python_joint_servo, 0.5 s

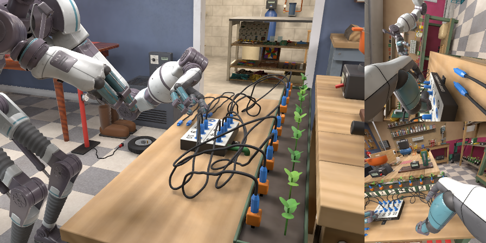R joints 61 65 -9 124 68 -65 67, 702 -296 196, 17 63 -76, 97 -25 1, 50, tips 21 9 154, 21 106 155, 9 55 93. L joints 65 18 -14 105 77 -73 -92, 783 20 69, 65 -46 -60, 38 89 -27, 17, tips 22 -31 134, 26 -83 135, 9 -53 87. Torso joints 284. Base. Camera 1084 -857 409, -35 86 -37, 93 37 0
right.servo_j([1.057, 1.129, -0.150, 2.162, 1.191, -1.140, 1.168])
right.gripper.move(0.050)
right.move_thumb(0.021, 0.009, 0.154)
right.move_index(0.021, 0.106, 0.155)
right.move_middle(0.009, 0.055, 0.093)
left.servo_j([1.130, 0.315, -0.251, 1.841, 1.349, -1.268, -1.598])
left.gripper.move(0.017)
left.move_thumb(0.022, -0.031, 0.134)
left.move_index(0.026, -0.083, 0.135)
left.move_middle(0.009, -0.053, 0.087)
torso.move(0.284)
base.move(0.000, 0.000, 0.000)

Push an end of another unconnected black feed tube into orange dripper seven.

right.servo_j([1.057, 1.129, -0.151, 2.162, 1.190, -1.140, 1.168])
right.move_thumb(0.022, 0.009, 0.153)
right.move_middle(0.009, 0.055, 0.092)
left.servo_j([0.951, 0.330, -0.084, 2.017, 1.317, -1.183, -1.304])
left.gripper.move(0.044)
left.move_thumb(0.021, -0.013, 0.152)
left.move_index(0.021, -0.101, 0.151)
left.move_middle(0.009, -0.055, 0.092)
